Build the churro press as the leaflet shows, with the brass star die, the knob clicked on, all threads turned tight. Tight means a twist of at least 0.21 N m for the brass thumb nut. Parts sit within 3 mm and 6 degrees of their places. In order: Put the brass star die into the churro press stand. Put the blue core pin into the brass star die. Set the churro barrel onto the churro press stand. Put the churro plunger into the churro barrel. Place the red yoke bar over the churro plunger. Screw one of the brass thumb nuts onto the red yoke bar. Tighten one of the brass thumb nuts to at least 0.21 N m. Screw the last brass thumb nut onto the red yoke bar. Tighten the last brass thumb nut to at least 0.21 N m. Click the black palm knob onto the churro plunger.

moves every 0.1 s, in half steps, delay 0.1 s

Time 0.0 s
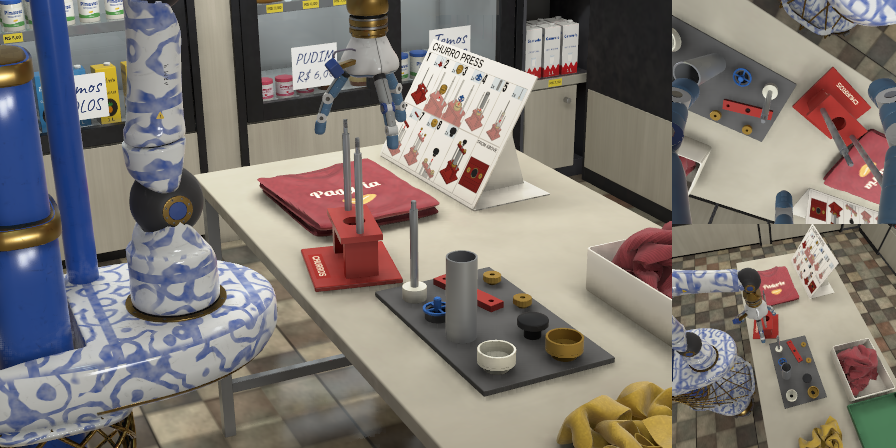C522 R509628673500600501463499593142t500418647i571541647m429541647e432562647

hold
R511506493t500506500i495497500m505497500
R527518480500502500500t500512500i490494500m510494500
R548532467500506500500t500511500i490494500m510494500
R565542455500508500500t500509499i491495499m509495499
R576548449500506500500t500506500i491495500m509495500
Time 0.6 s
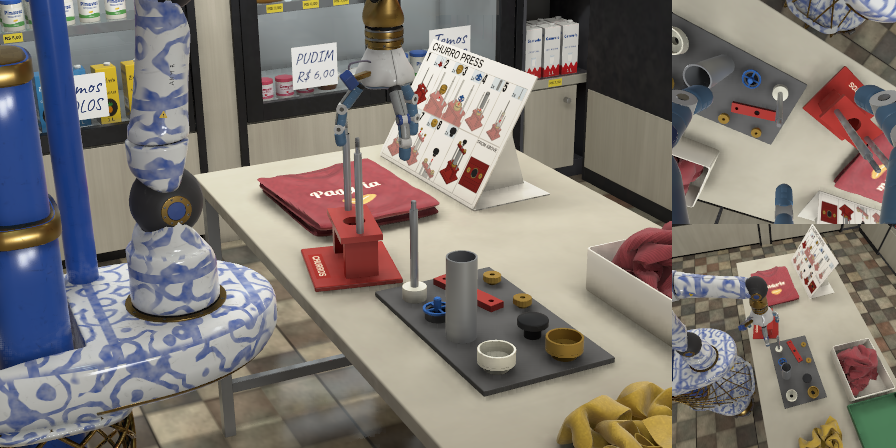C522 R518634667499600501466499594121t500431647i559534647m441534647e440563649

R580552444498506499500t500505500i490495500m510495500
R580552444500508497500t500506500i490494500m510494500
R580552444500508497500t500507500i490494500m510494500
R580552444500508497500t500508500i490494500m510494500
R580552444500508497500t500508500i490494500m510494500
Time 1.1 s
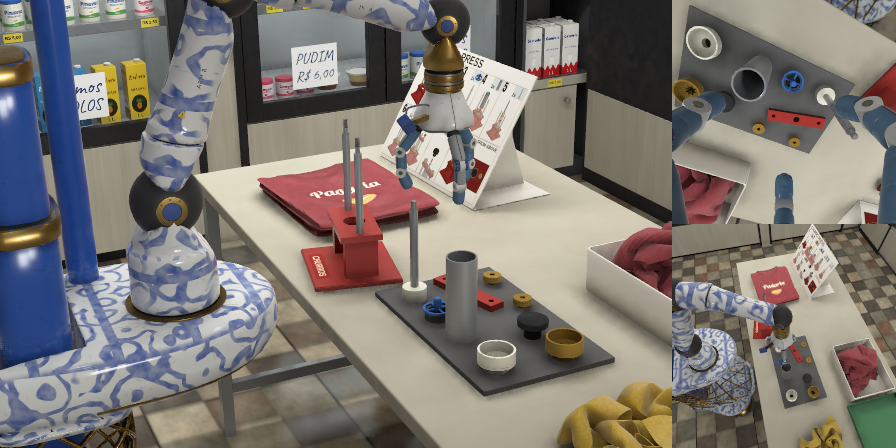C522 R540648652499600501473499596092t500441647i545526647m455526647e462569653

R580554444498508499500t500508500i496498500m504498500
R581554445500508497500t500508500i496498500m504498500
R581552445500508497500t500509500i497498500m503498500
R580552444500508497500t500499500i499499500m501499500
R579556446500508497500t500507499i488493498m512493498
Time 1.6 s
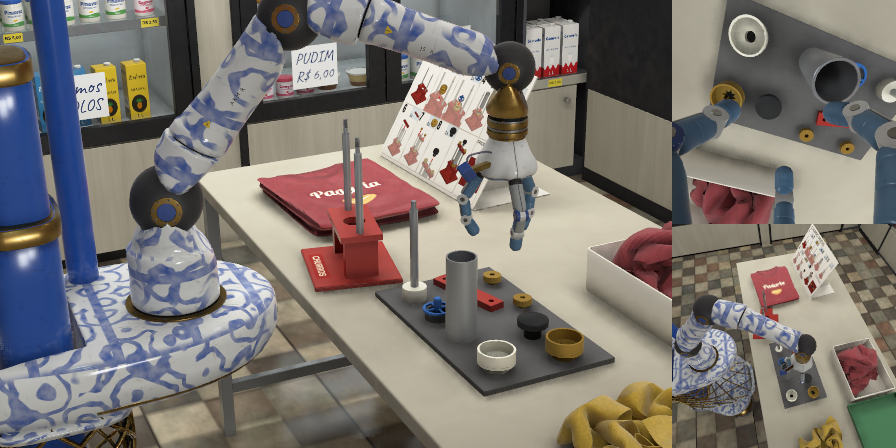C522 R562662636499600501480499598074t500452647i538522647m462522647e485583650

R577558447500508497500t500503500i499500500m501500500
R567568454500508497500t500505500
R552580465500508497500
R533574478500508497500t500501500
R516556490500506497500i501500500m499500500
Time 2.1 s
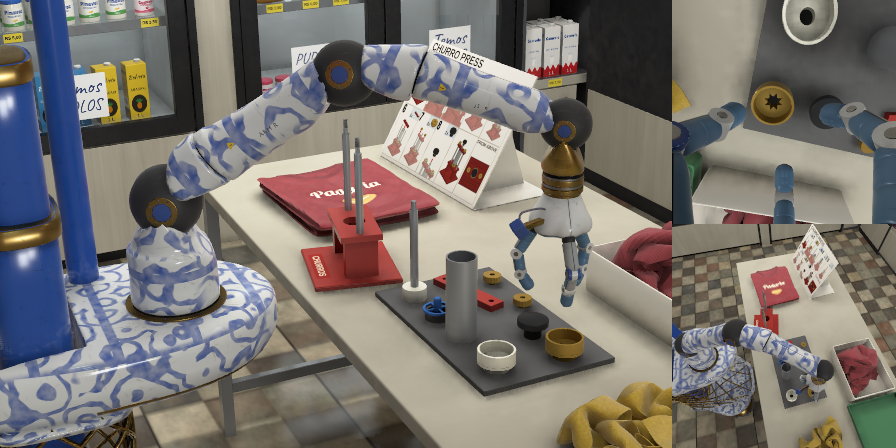C522 R578681625499600501487499599069t500456647i537522647m463522647e501602643

R505534497
R503514500
hold
hold
R500502500
R504520498
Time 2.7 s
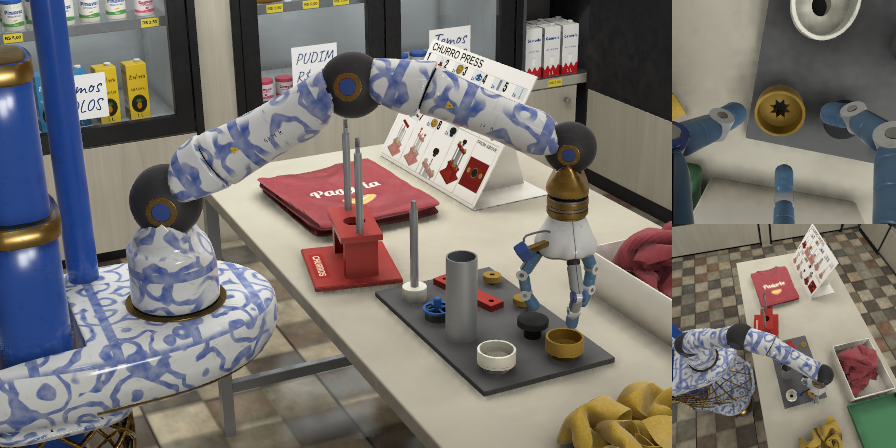C522 R578686625500600501488499599069t500457647i537521647m463521647e502603643

R507538498
R507548498
R503550500e513524506
R500540500
R500530500
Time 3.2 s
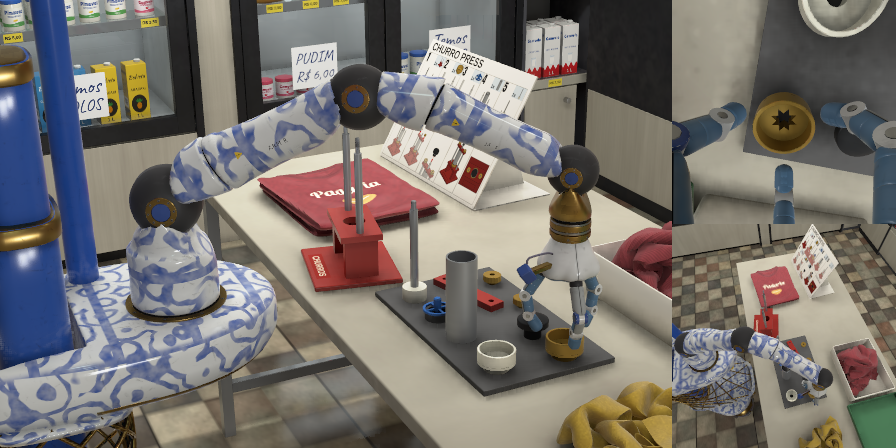C522 R580697625500600501488499599069t500457647i537521647m463521647e505610644

R500514500
hold
hold
Rt500503500i497499500m503499500
R500500500t500505500i495497500m505497500
Rt500505500
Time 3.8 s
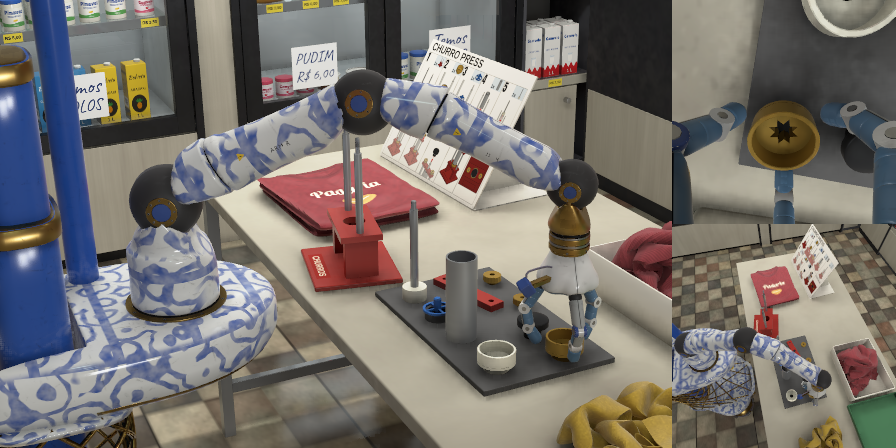C522 R580700625500600501488499599067t500458647i536521647m464521647e506610643

Rt500505500i495497500m505497500
Rt500505500i495497500m505497500
Rt500505500i495497500m505497500
Rt500505500i498499500m501500500
Rt500504499i494497498m506497498
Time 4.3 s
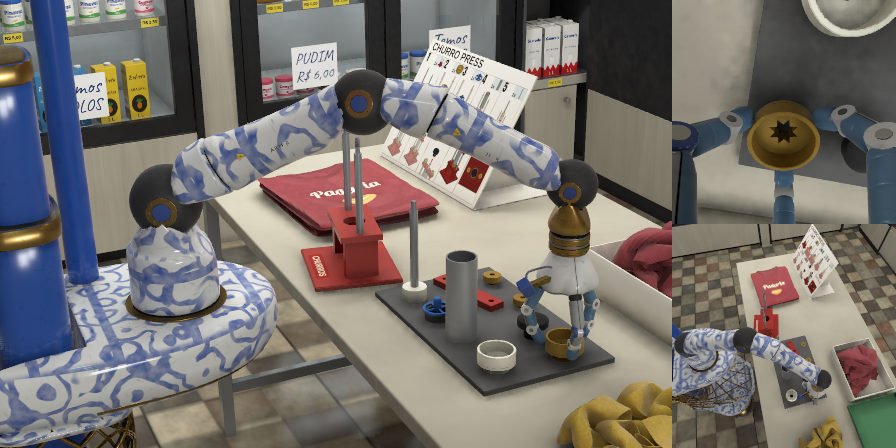C522 R580700625500600501488499599053t500466647i529517647m470518647e506610643

Rt500510497i486492495m514492495
Rt500516494i479488491m522487491
Rt500516494i478487491m522487491
Ri479488491
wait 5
R500496500
hold
hold
hold
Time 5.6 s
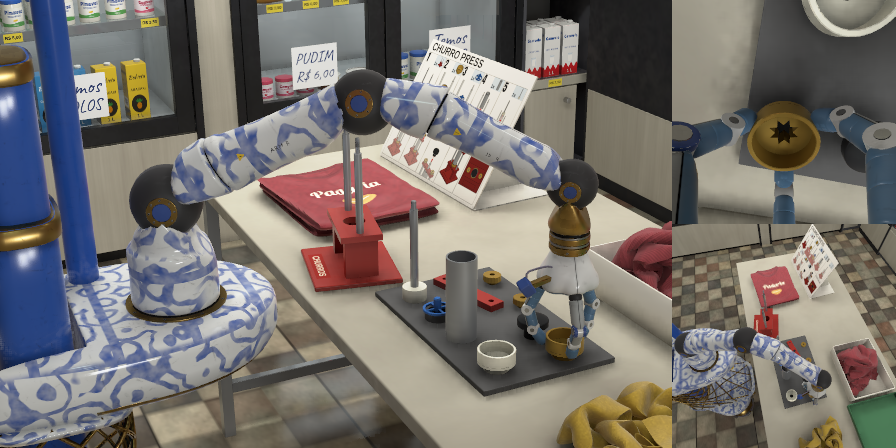C522 R580699625500600501488499599051t500466646i529517646m470517647e506610643

R500476500500502500500
R499448502500504500500
R493420505500506500500
R488404508500506500500
R480396515500506500500
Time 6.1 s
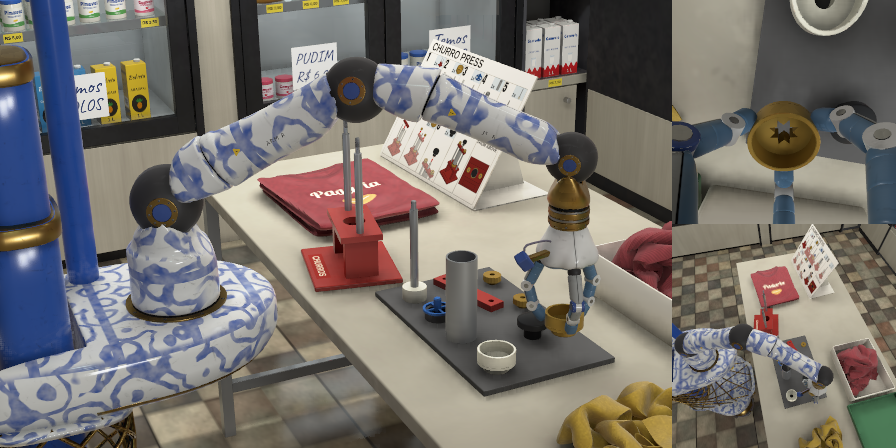C522 R578684626501600501492500600051t500466646i529517646m470517647e502603644

R469396521500508500500
R457404530499508502500
R447414539500508503500
R436426549502508501500
R427440554502508501500
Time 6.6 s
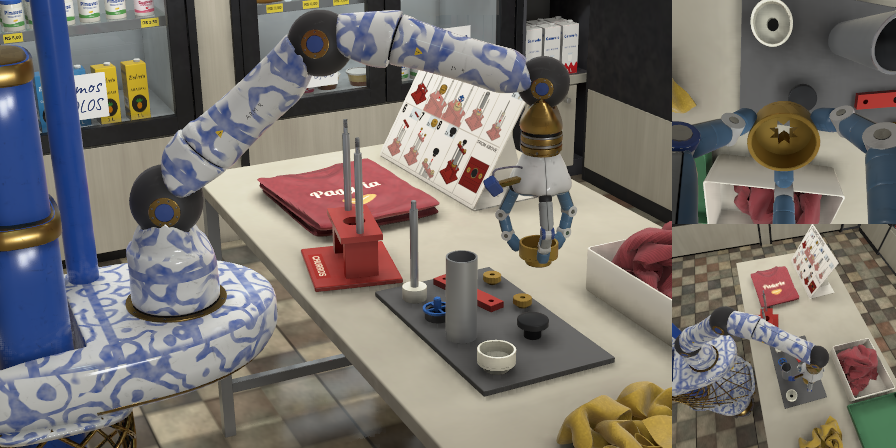C522 R566660635501600501499499600051t500466646i529517646m470517647e487585650

R418454559499508502500
R415466562499508502500
R412478565500508503500
R411486564500506503500
R410492565500506503500i478489491m522488491
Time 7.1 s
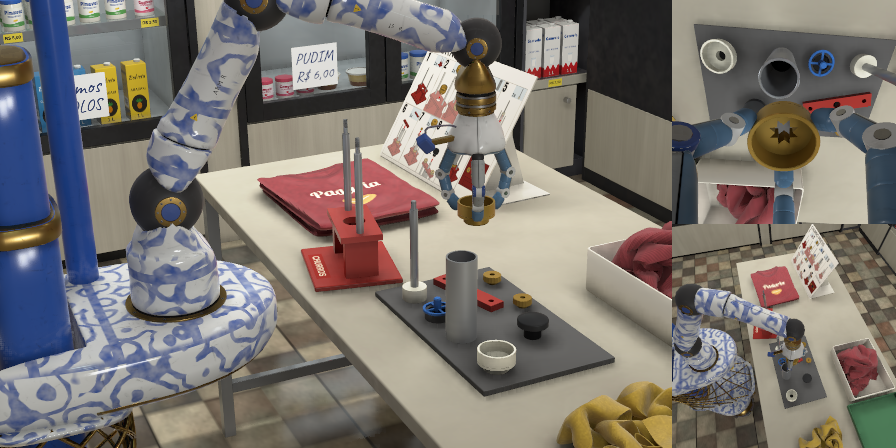C522 R543652652501600500507500600051t500466646i529517646m470517647e464570654

R410494565500506503500
R411496567500506503500
R411496567502506501500
R411494564502506501500
R410494565500506503500
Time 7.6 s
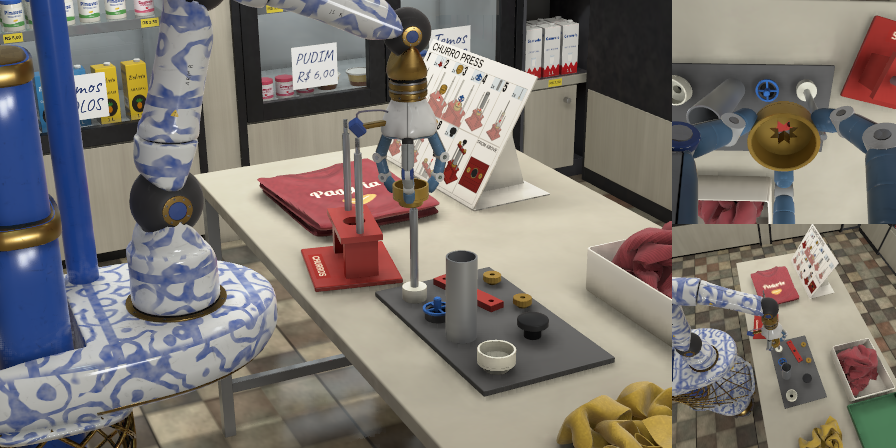C522 R519651669501600501513499599051t500467646i529517646m470517647e444564652

R410496565500506503500
R411496567500506503500
R410496565500506503500
R410496565502506501500
R411496564502506501500
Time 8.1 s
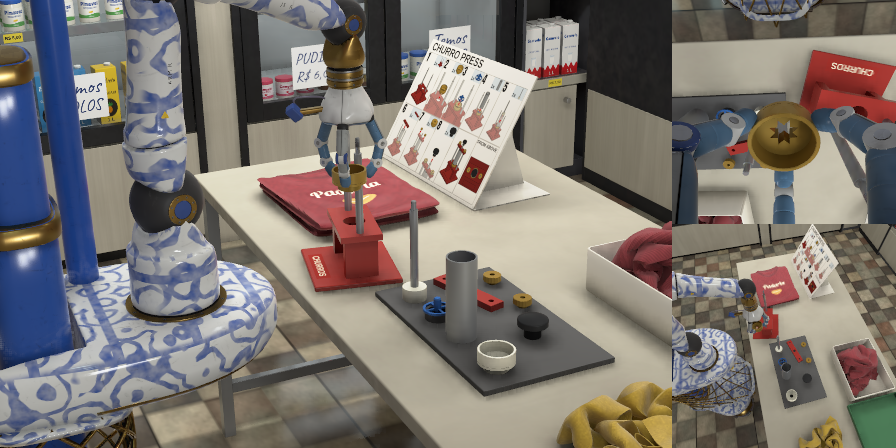C522 R495651687501600500519499598051t500467646i529517646m470517647e430563646

R411496567500506503500
R411496569500506503500
R416496573502506501500
R431496578503508503500
R452502580502510504500
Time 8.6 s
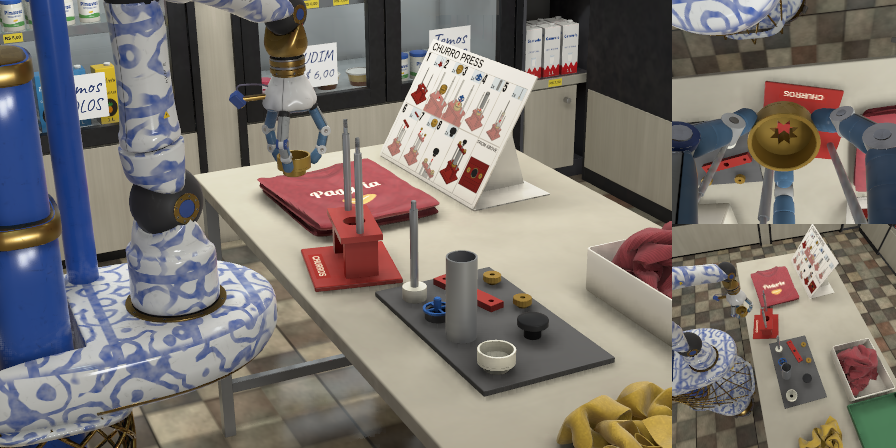C522 R473650706500600500525500597051t500467646i529517646m470517647e426563645

R501526558500512503500t500515495m523489491
R545554530502512501500
R546578510502508501500
R526588503503506500500
R509574502
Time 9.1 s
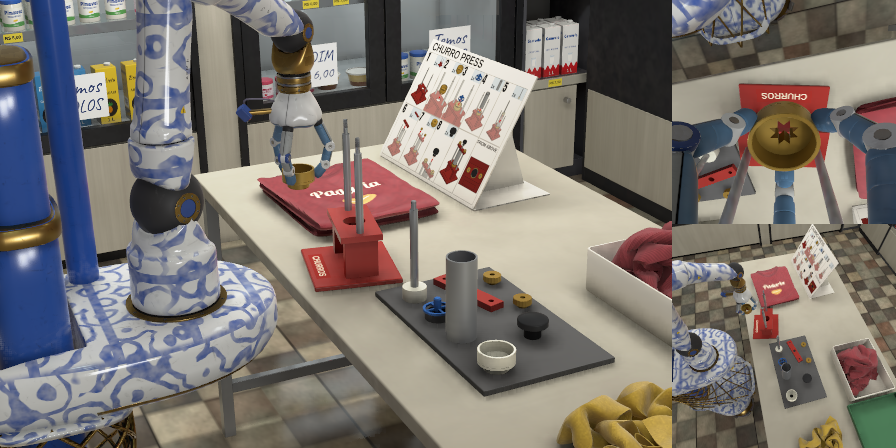C522 R478665715499600500534500594051t500467646i529517646m471518647e438564657

R503550500501502498500
R500524500
hold
hold
hold
R516502503501500498500
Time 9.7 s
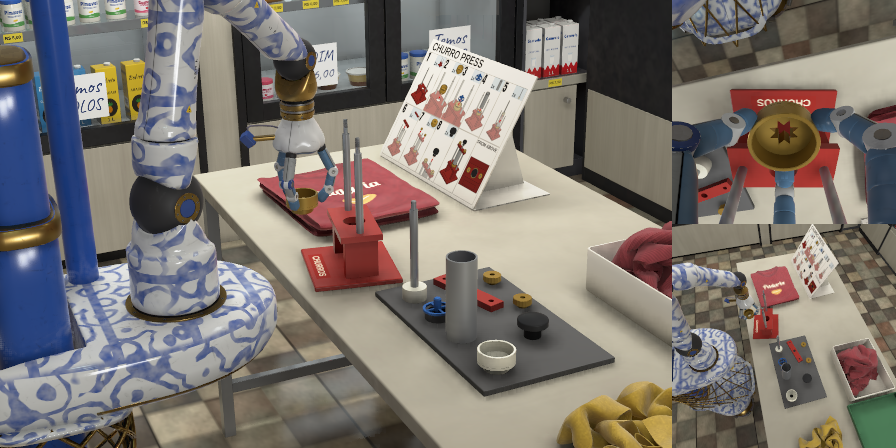C522 R479672715500600500535500594051t500467646i529517646m471518647e440564660

R533506504501500496500
R550510508502500491500
R562510510503500487500
R568510512503500487500
R564512511502502488500
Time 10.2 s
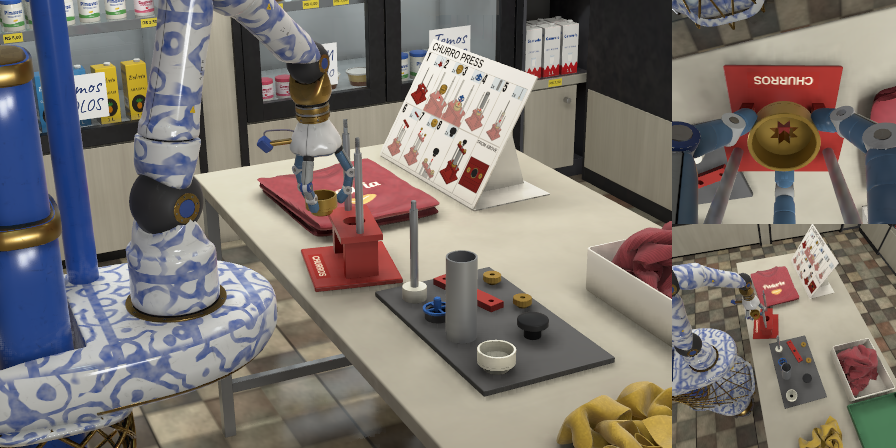C522 R491674717507600502534496594051t500467646i529517646m471518647e447566664

R548510508500502490500
R532504506502500491500
R517500501
hold
hold
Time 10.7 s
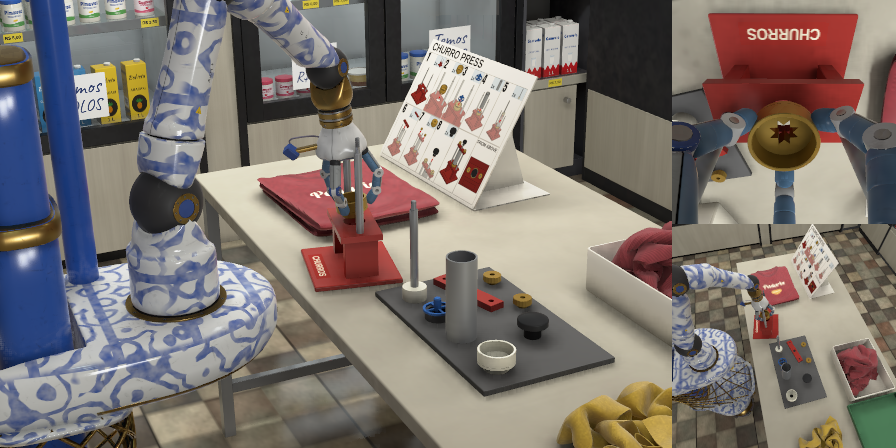C522 R501676718513599503534493594051t500467646i529517646m471518647e450567667

hold
R503504500
R503510500
R503512500
R500508500
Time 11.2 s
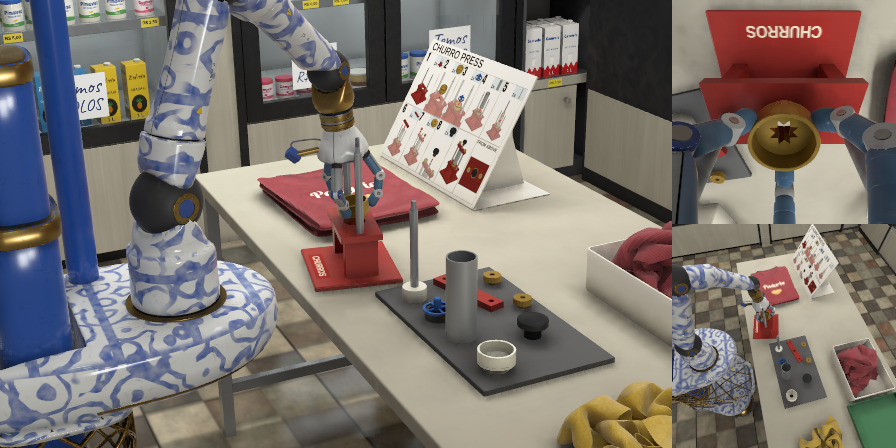C522 R501678718513599503534493594051t500467646i529517646m471518647e451568668

R496504499
R493504499
R496504499
R498506499
R498506499
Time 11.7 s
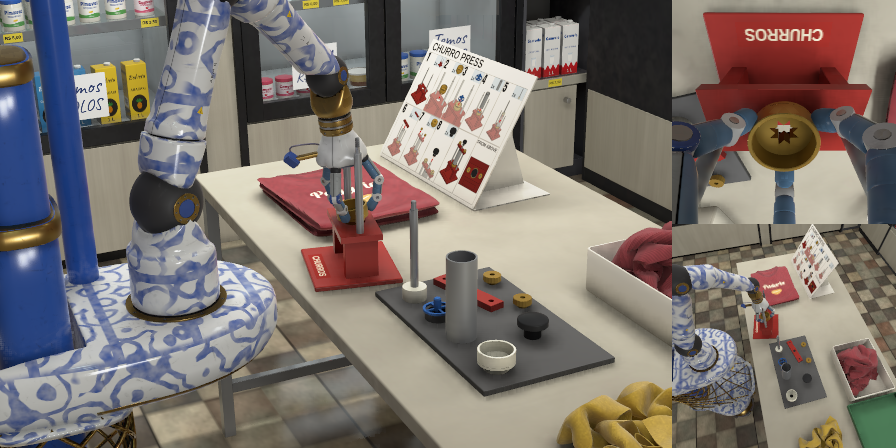C522 R501680718514599503534492594051t500467646i529517646m470518647e451568668

hold
hold
hold
R502500501498500509500e507504511
R504500501497500516500
R507500501498500519500
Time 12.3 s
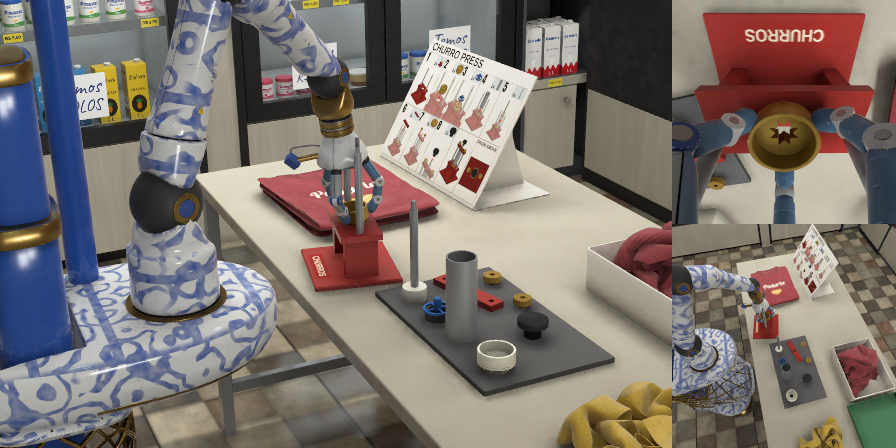C522 R501681718510600502535495594051t500467646i529517646m470518647e453569670

R506500499498500519500
R504506501498500512500
R503510500
R501506498i478490491m522488490
hold
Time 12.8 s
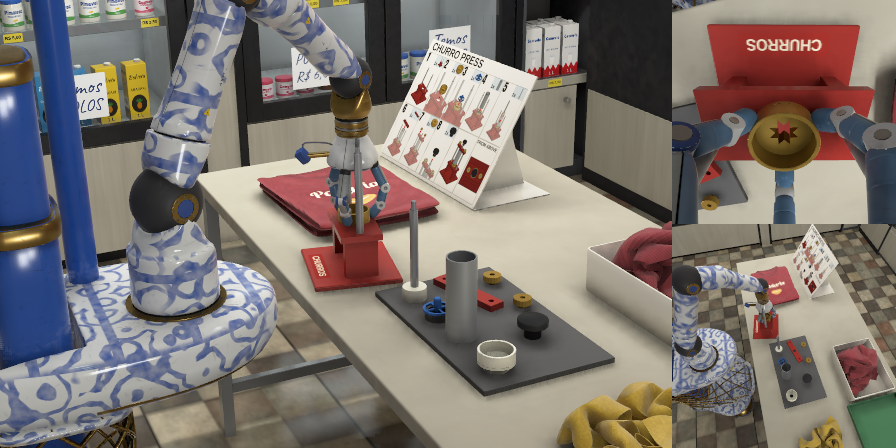C522 R502682719499600501535499594051t500467646i529517646m471518646e458571672

hold
Rt500511497i483492494m517491494
Rt500504499i494497499m506497499
Rt500499500i501500500m500500501
Rt500499500i501500500m499501500
R500502500t500498500i501501500m499501500
Rt500498500i501501500m498501500
Rt500494500i505503500m495502500
Rt500494500i506504500m494503500
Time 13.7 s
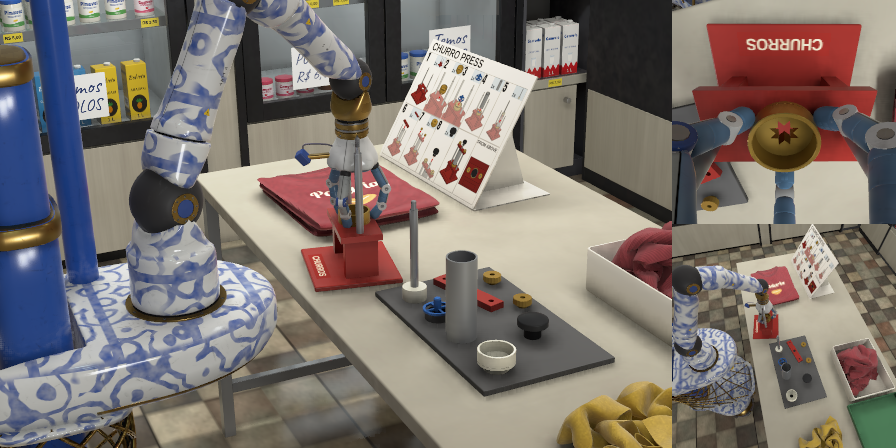C522 R502682718499600501535499594057t500463646i531519647m468519647e458571672

Rt500495500i505503500
Ri503501500m498501500
Rm499500500
hold
hold
R498478499t500505501i495497500m505497500
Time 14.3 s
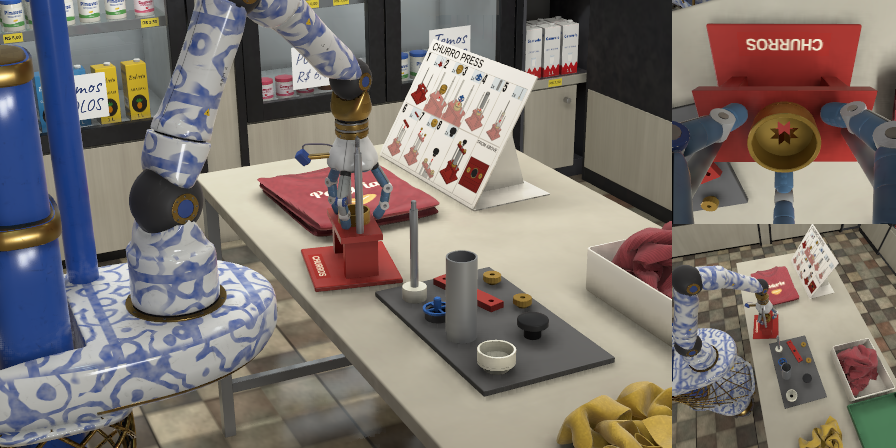C522 R502682718499600501535499594069t500458646i537521647m463521647e458571672

R498454499500502500500t500511501i490494500m510494500
R491428498500504500500t500512500i489494500m511494500
R481414498498504499500t500513500i489494500m511494500
R460414495498506499500t500512500i489494500m511494500
R438428490498506499500t500503499i496498499m504498499
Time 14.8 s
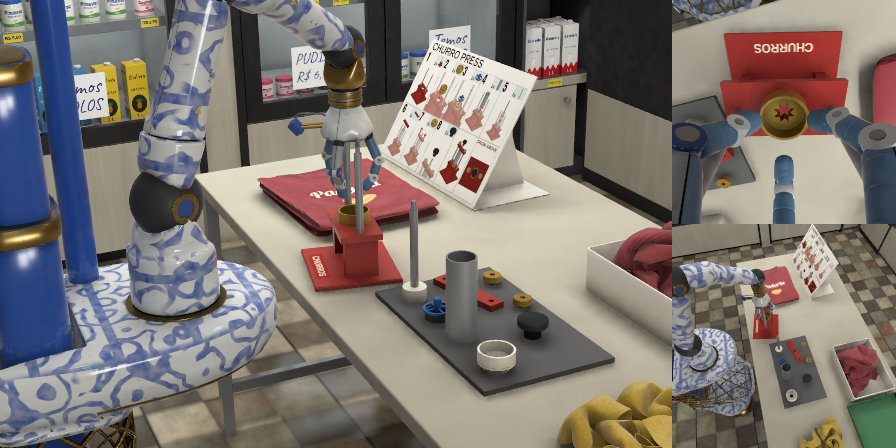C522 R497664718500600501538499592037t500474647i523514647m476514647e447566664

R417452484498506499500t500508497i489494496m511494496
R410474477500506500500t500503500i497498500m503498500
R430486455500506500500t500505499i494497498m506496498
R462488433498508499500t500509497i490494495m510494495
R511488424498508499500t500500501i500499500m500500501
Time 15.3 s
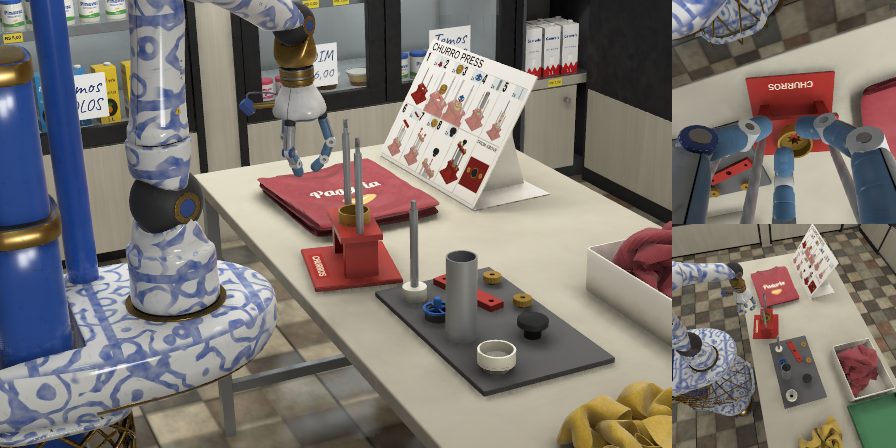C522 R479656708503600501544498590017t500482645i514508644m486508644e430562649

R552490424497506500500t500503499i496497499m504498499
R573490428497506500500t500495503i506504504m494504504
R580490431
R582490435498504499500
R586492436
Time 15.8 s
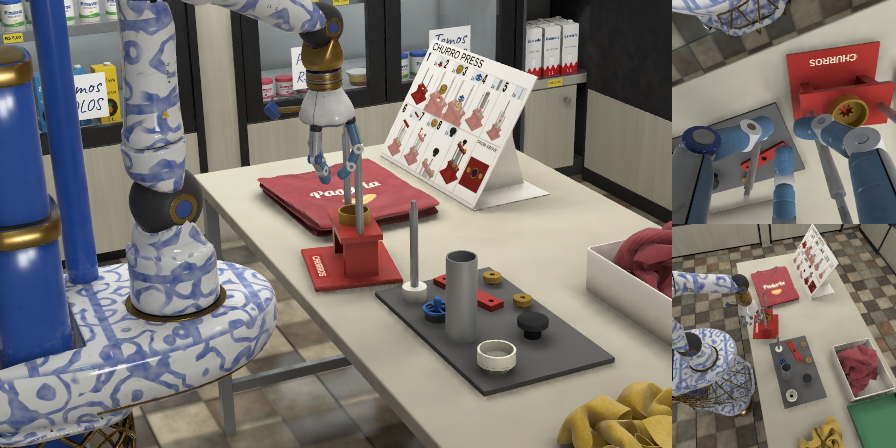C522 R497653689503600501548498588023t500480647i517510646m483510646e431562647

R586492436498504496500
R586496436498506496500m499500500
R585504438
R584516440500504497500
R578534443498506496500
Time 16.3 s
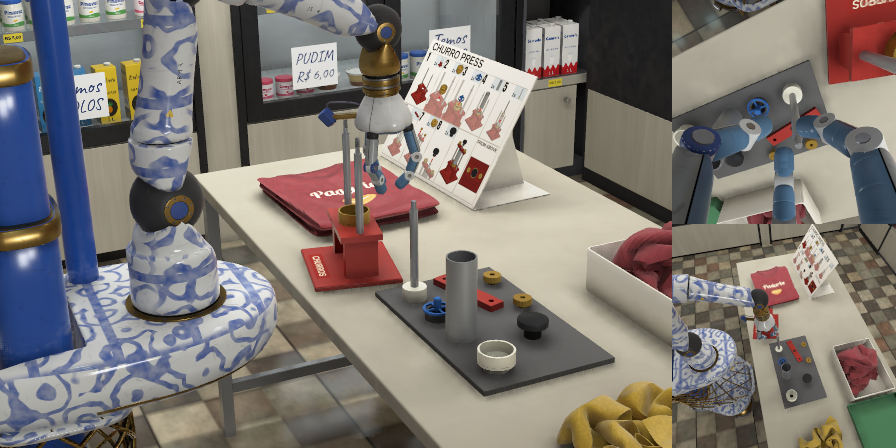C522 R519653672504600501551497586024t500480647i517510646m482510647e443564652

R573550446498508496500
R560570456498506496500
R546586466500506497500
R529592477500506497500
R517588486500504497500
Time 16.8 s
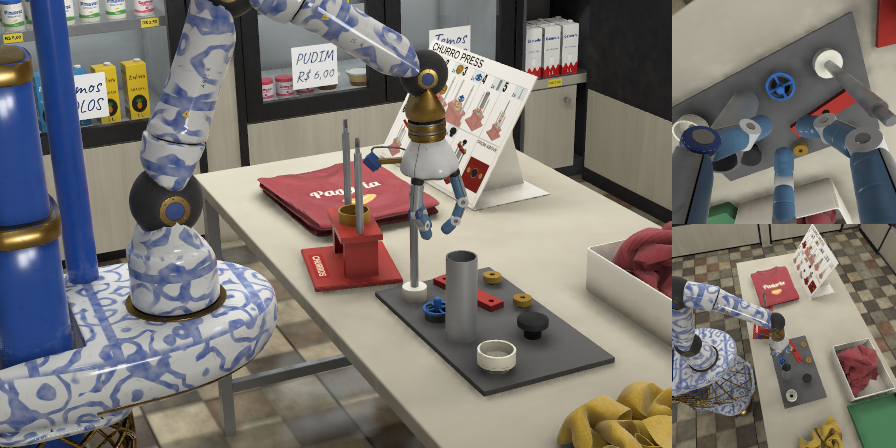C522 R534672661505600500557497582024t500480647i517510646m482510647e461569656

R508570494501502496500
R503550497500502497500
R500526500
hold
hold
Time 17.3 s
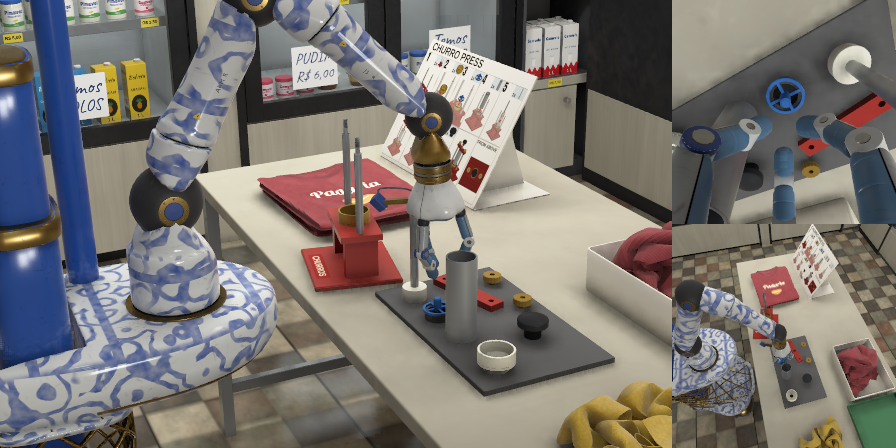C522 R535683660507600500558496582024t500480647i517510646m482510647e467572658

hold
R497520500
R493542502
R493550502
R497550500
R498542499
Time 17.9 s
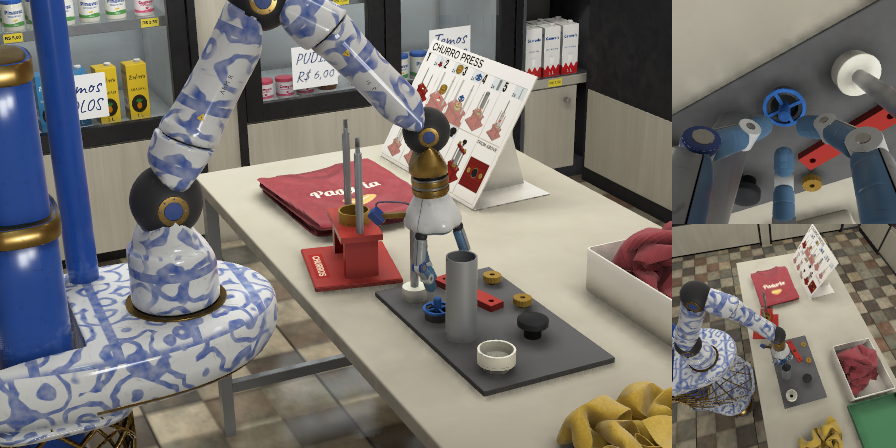C522 R534692660507600500558497582024t500480647i517510646m482510647e472575659

R500530500
R499516502501500498500
R500504500
hold
hold
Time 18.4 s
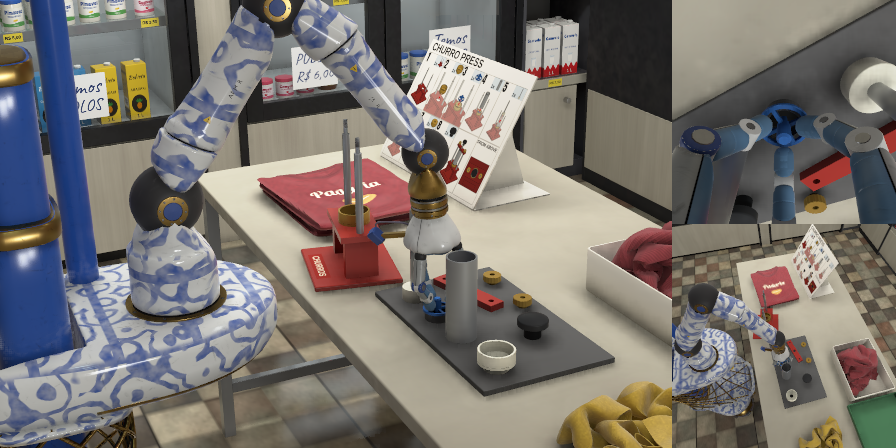C522 R534698660507600500558496581024t500480647i517510646m482510647e474576659

Rt500504499i498498500m502499500
Rt500506499i496497500m504498500
Rm504498500
Rt500505500i496498500m505497500
Rt500504500i496498500m505497500
Rt500504500i496498500m505497500
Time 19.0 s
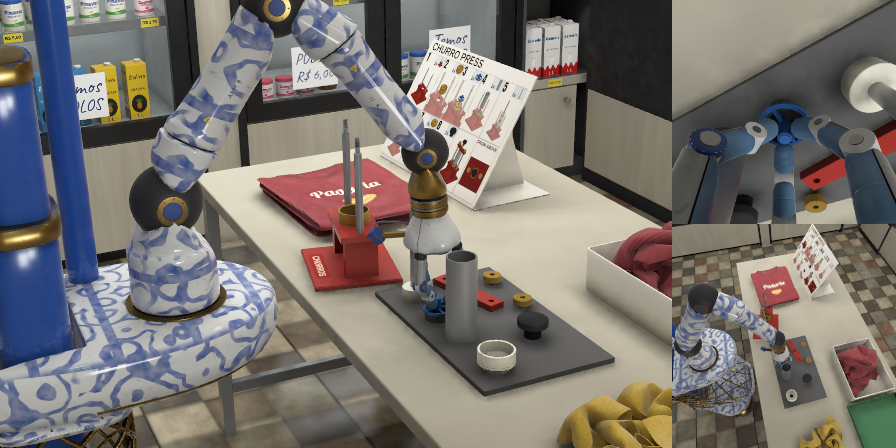C522 R534698660507600500558496581013t500487646i513507647m487508647e474576659

Rt500504500i496497500m503498500
Rt500502499i496498498m504497498
Rt500506496i491495494m510495494
Rt500510494i486492491m515492491
hold
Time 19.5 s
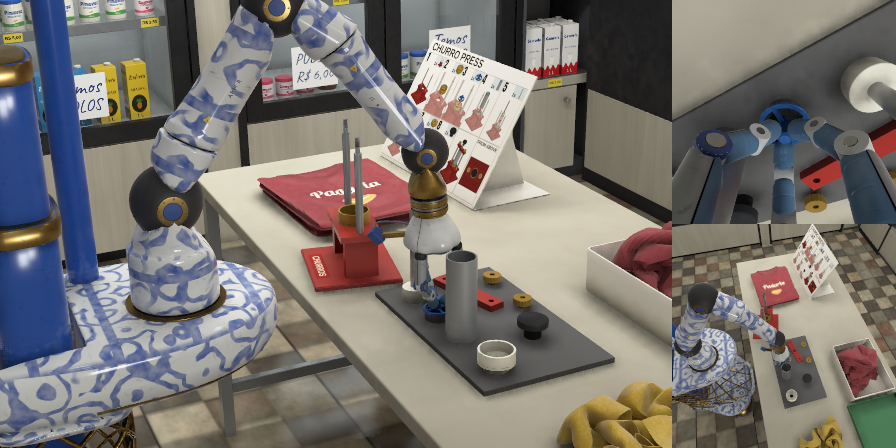C522 R534698660507600500558496581008t500489646i511506646m489506647e474576659

Ri487493492m513493492
hold
hold
R500478500
R500450500500498500500
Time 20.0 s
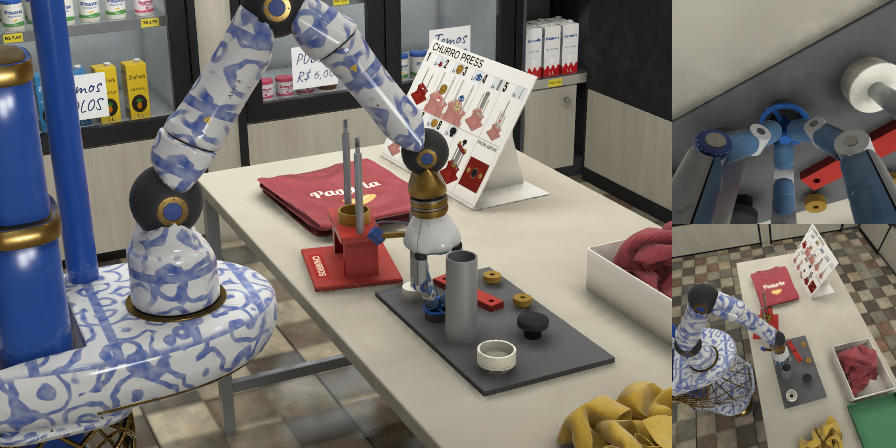C522 R534696660507600500558496581007t500489646i511506646m489506646e473576659

R499424502
R500408503500498500500
R500398503499496502500
R498394506499496502500
R497392510
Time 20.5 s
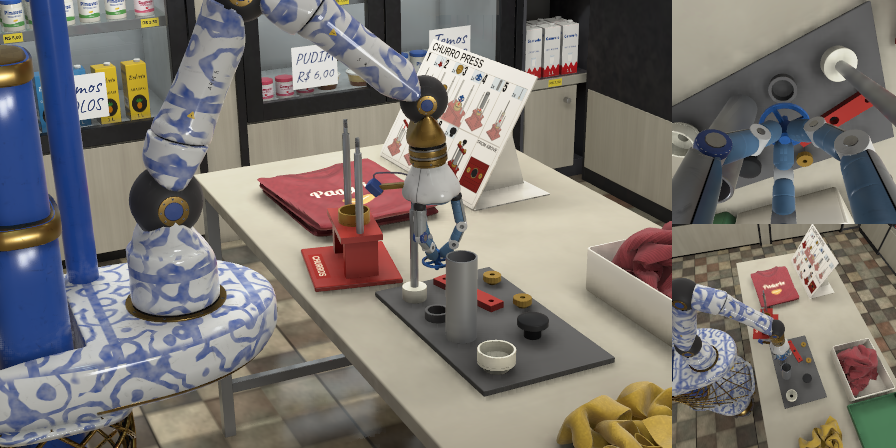C522 R534671661508600500555496583007t500489646i511506646m489506646e459568655

R495392512500498500500
R493394515500496500500
R489396522499494502500
R487398528
R483400533500496503500
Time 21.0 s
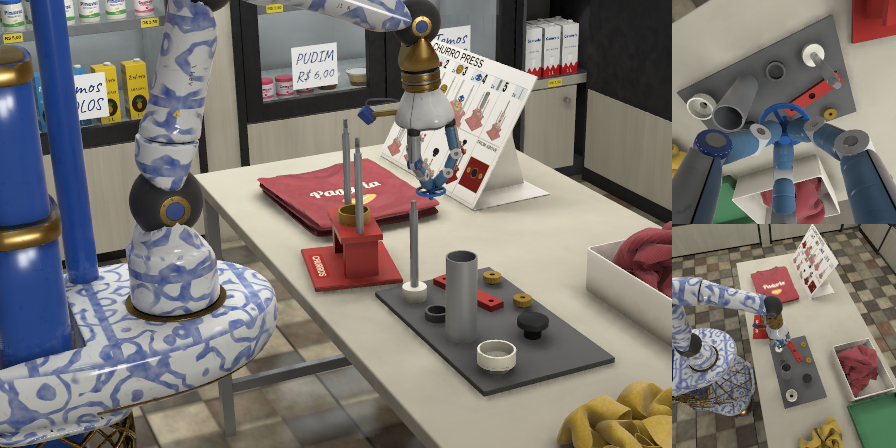C522 R531642666508600500552496585007t500489646i511506646m489506646e448565652

R476406545502494501500
R470416555500492500500
R462428567500494500500
R458446579500494503500
R453470588500492503500
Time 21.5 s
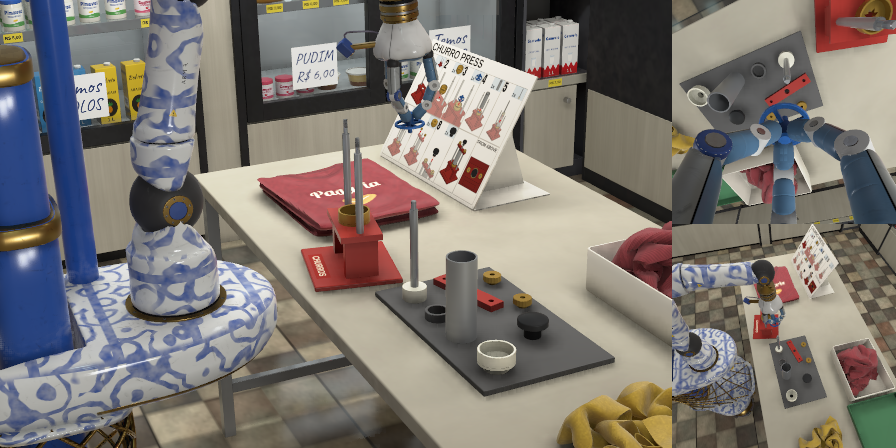C522 R522621682508600501547496588007t500489646i511506646m489506646e442564652

R449492593502492501500
R449514590502494501500
R450532586502494501500
R455554577502494501500
R460570568502494501500
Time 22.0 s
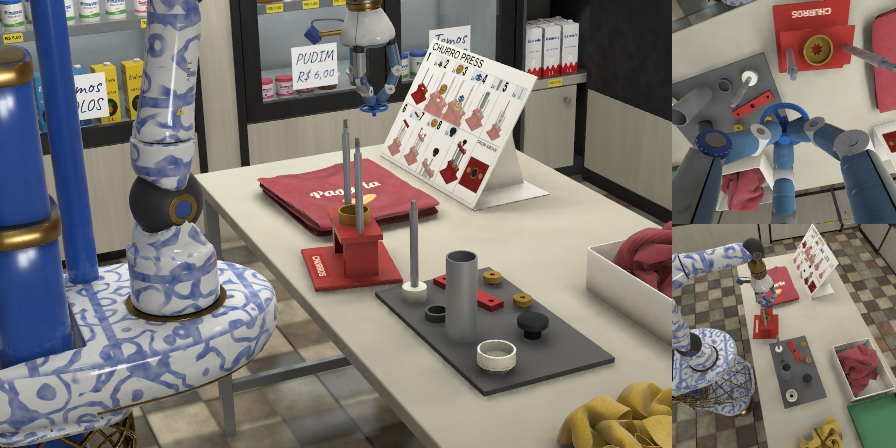C522 R508627706507600501542496591007t500489646i511506646m489506646e441564656

R468584554502494501500
R477594541501494498500
R481600529501494498500
R486602520
R491600514502496501500
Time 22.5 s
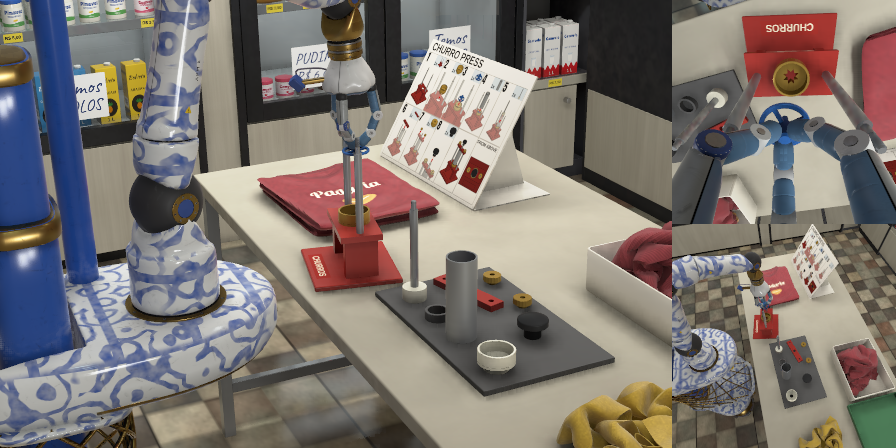C522 R502652717507600501537497593007t500489646i511506646m489506646e445565661

R495594506502496501500
R497572500503496500500
R498548499
R500524500
hold
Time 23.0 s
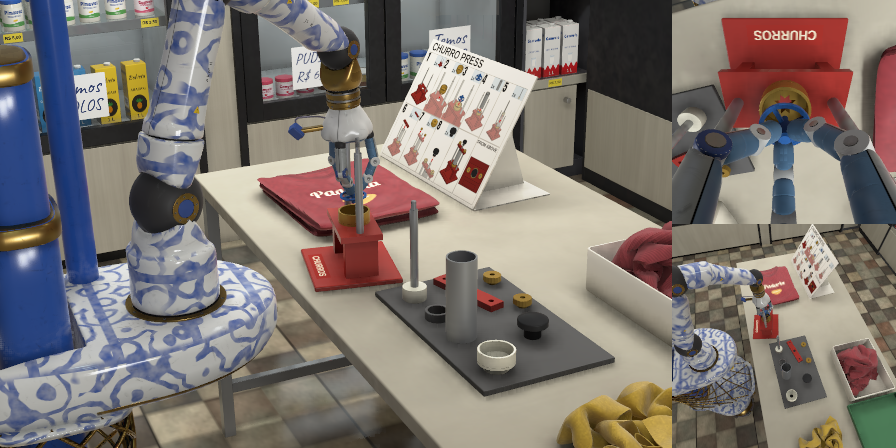C522 R502669718507600502535496594007t500489646i511506646m489506646e450567666

R501500498e493500505
hold
hold
hold
R498508499
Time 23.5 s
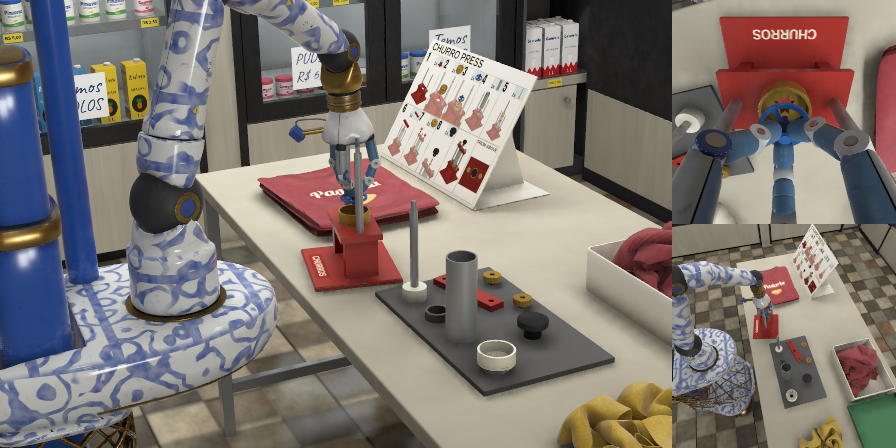C522 R502669718507600502535496594007t500489646i511506646m489506646e449567666

R497518500
R499522502
R502518501
R500518500
R500516500
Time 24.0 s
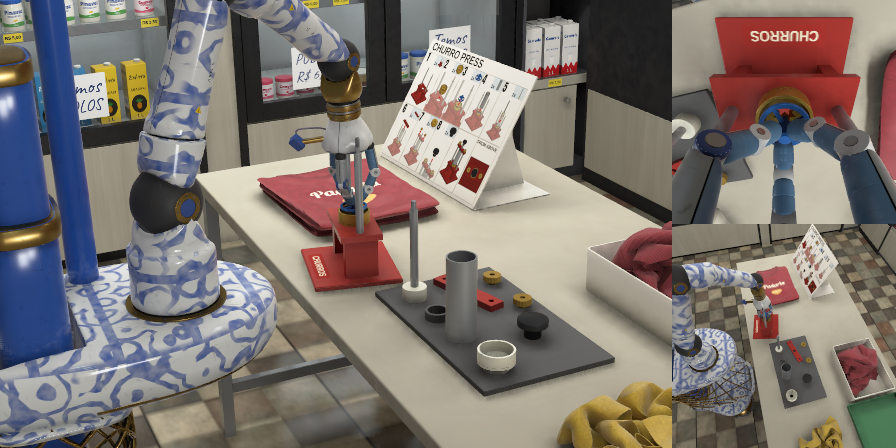C522 R502675718507600502535496594007t500489646i511506646m489506646e451568668

R500510500
hold
hold
hold
R500506500
R500512500
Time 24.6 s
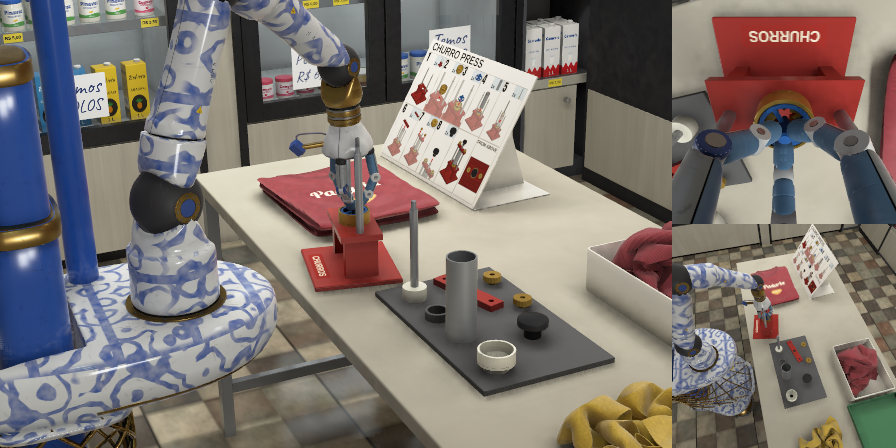C522 R502676718507600502535496594007t500489646i511506646m489506646e451568669

R500514500
R498512499
R500508500
R500502500
hold
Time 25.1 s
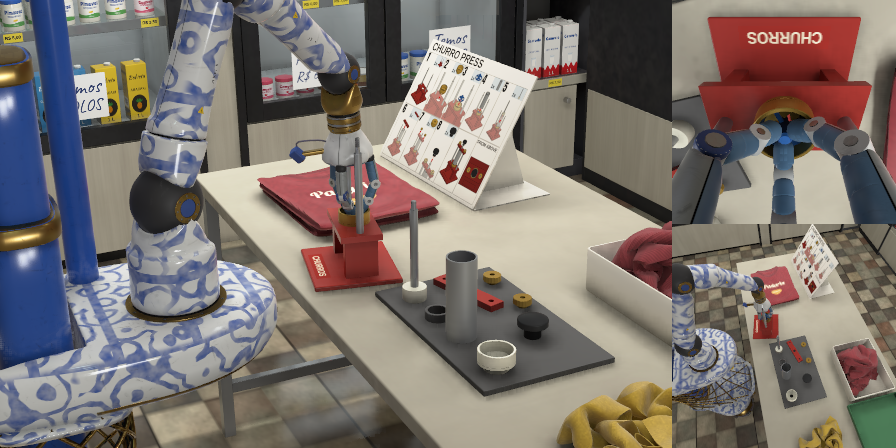C522 R502679718507600502535496594007t500489646i511506646m489506646e452569670

hold
Rt500505498i494497497m507496497
Rt500501500i499500500m501500500
Rt500499500i501500500m499500500
Rt500498500i501501500m499501500
Rt500498499i502501499m498501499
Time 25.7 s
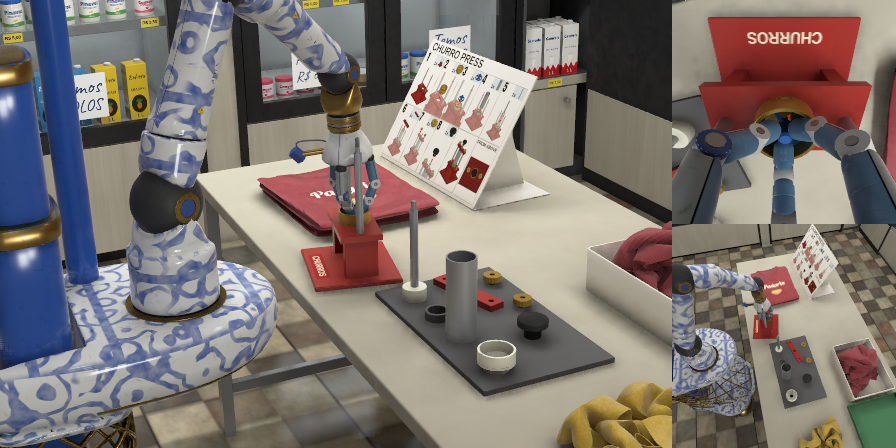C522 R502679718507600502535496594010t500488646i512507647m488507647e452569670

Rt500497499m498501499
Rt500497500i503502500m497502500
Ri504502500m498501500
hold
Ri504502501
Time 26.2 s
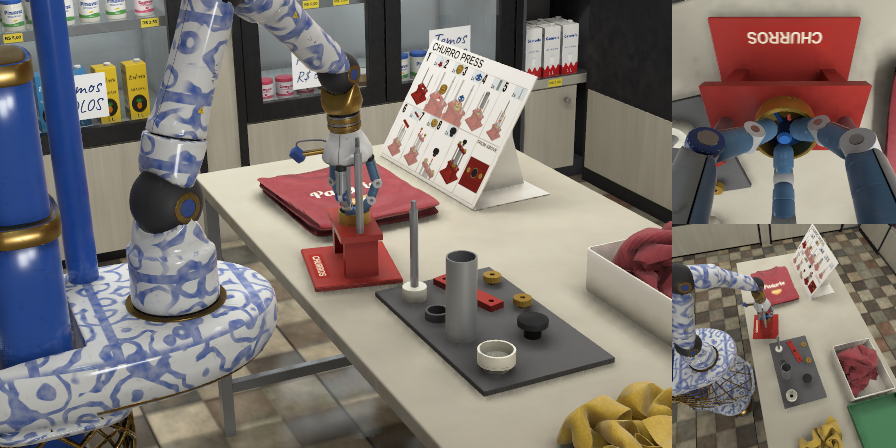C522 R502679718507600502535496594016t500485646i514508645m485508646e452569670

hold
Ri504502502
hold
Rt500498500
Ri504502502
R500500500t500496500i506503502m498501500
R500484500t500489501i512507502m493504500
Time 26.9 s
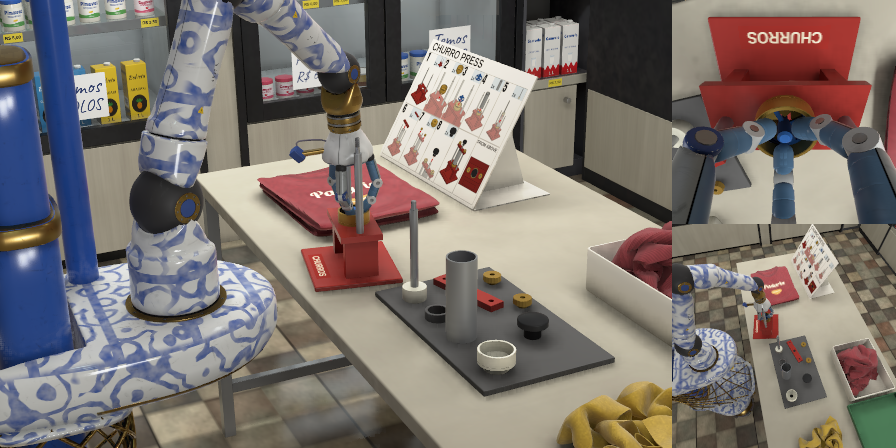C522 R502679718507600502535496594018t500484645i515508646m485508646e452569670

R497462500t500481501i518511502m489507500
R484436497499500502500t500480501i519512500m485509500
R468422494i511507499m487508500
R441436490t500494500i504502499
R416460485499500502500
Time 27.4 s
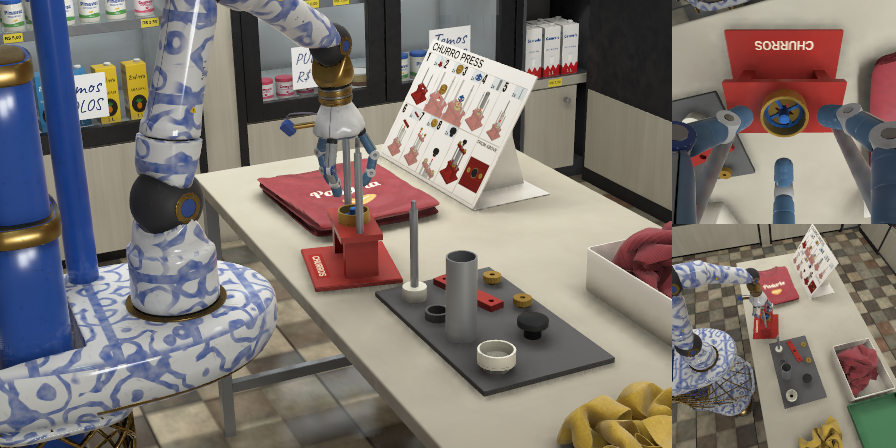C522 R494664717506600502535496594061t500461647i535520646m468518646e443565661

R405480473
R411492460499500504500
R453498438
R505500416499500504500
R544498412
